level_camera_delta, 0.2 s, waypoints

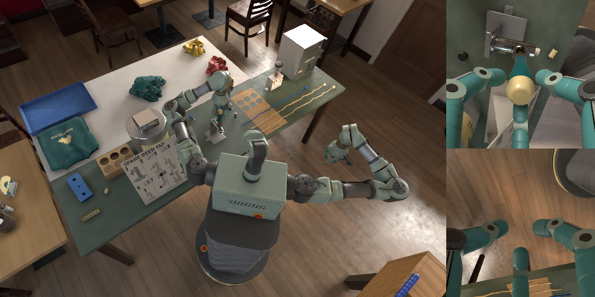R 586 1120 646, 0 100 0, -98 0 18, 31, tips 0 -24 147, 20 12 147, -20 12 146. L 15 1088 934, 0 100 0, 98 0 -19, 37, tips 0 27 147, 24 -13 147, -23 -13 147. Base. Camera 1385, 2 85 53, 100 -3 0

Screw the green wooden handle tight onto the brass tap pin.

R500500500500500500499t500501500i500500500m499500500 L500500500500472500501t500499500i500500500m500500500 B500500500
